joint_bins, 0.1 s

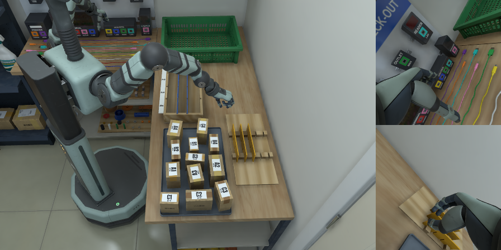R joints 163 35 -14 115 32 9 -1, 459 -483 144, 6 -5 -100, 72 -69 7, 16, tips 12 25 104, 20 53 105, 5 54 105, -8 34 55. L joints 161 -11 -49 133 -28 -1 1, 398 389 200, 1 0 -100, -88 -47 -1, 81, tips 13 10 103, 18 -89 104, 3 -89 105, -11 -90 102. Torso joints 662. Base. Camera -297 -1030 1098, 45 46 -77, 72 -69 0

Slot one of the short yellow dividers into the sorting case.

129 135 117 113 119 122 111 52 128 128 128 128 128 128 128 128 128 128 128 128 128 128 128 128 128 128 128 255 128 128 128 128 128 128 128 128 128 128 128 128 128 128 128 128
